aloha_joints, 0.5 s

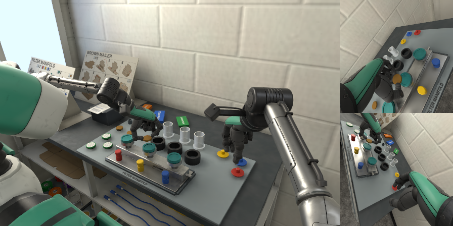R joints 132 74 -103 108 109 -68 -7, 493 -259 186, 1 0 -100, 75 66 0, 34, tips 15 22 124, 24 71 126, 6 72 125, -10 40 66, -22 39 60. L joints 125 44 -107 115 81 -57 48, 502 50 111, 0 0 -100, -88 47 0, 16, tips 17 -25 107, 18 -67 108, 6 -44 65, -10 -41 58, -22 -41 52. Torso joints 219. Base. Camera -7 -434 564, 71 54 -45, 59 -81 -2
[2.183, 0.769, -1.861, 2.006, 1.407, -0.997, 0.846, 0.16, 0.017, -0.025, 0.107, 0.018, -0.067, 0.108, 0.006, -0.044, 0.065, -0.010, -0.041, 0.058, -0.022, -0.041, 0.052, 2.301, 1.293, -1.798, 1.882, 1.896, -1.189, -0.129, 0.35, 0.015, 0.022, 0.124, 0.024, 0.071, 0.126, 0.006, 0.072, 0.125, -0.010, 0.040, 0.066, -0.022, 0.039, 0.060, 0.219, 0.000, 0.000, 0.000]

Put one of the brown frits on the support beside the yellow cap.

[2.168, 0.745, -1.865, 2.029, 1.370, -0.998, 0.902, 0.01, 0.017, -0.028, 0.105, 0.018, -0.061, 0.106, 0.006, -0.045, 0.065, -0.010, -0.042, 0.058, -0.021, -0.041, 0.052, 2.300, 1.293, -1.798, 1.882, 1.896, -1.188, -0.129, 0.35, 0.015, 0.023, 0.124, 0.024, 0.071, 0.125, 0.006, 0.071, 0.125, -0.010, 0.040, 0.066, -0.021, 0.039, 0.060, 0.219, 0.000, 0.000, 0.000]
